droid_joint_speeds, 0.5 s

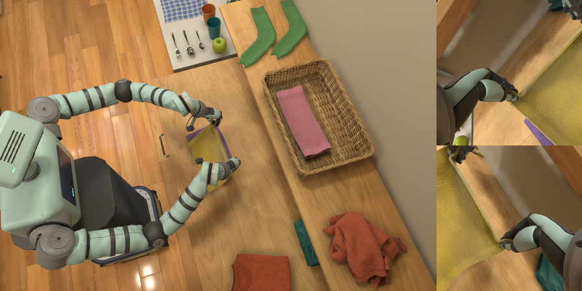R joints 63 17 -17 70 55 -93 39, 666 -94 958, 3 2 -100, 95 32 3, 0, tips 13 32 105, 18 40 105, 7 44 107. L joints 69 31 -39 76 64 -92 66, 659 112 971, 3 -1 -100, -100 9 -3, 0, tips 13 -37 105, 20 -46 107, 4 -43 106. Torso joints 248. Base. Camera 544 -453 2130, 8 37 -93, 96 -29 -4

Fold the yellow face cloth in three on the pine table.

[0.02, -0.02, -0.02, -0.13, -0.05, 0.14, -0.08, 1.00, 0.000, 0.000, 0.000, 0.000, 0.000, 0.000, 0.000, 0.000, 0.000, -0.01, -0.04, -0.02, -0.13, -0.08, 0.14, -0.09, 1.00, 0.000, 0.000, 0.000, 0.000, 0.000, 0.000, 0.000, 0.000, 0.000, 0.000, 0.000, 0.000, 0.000]
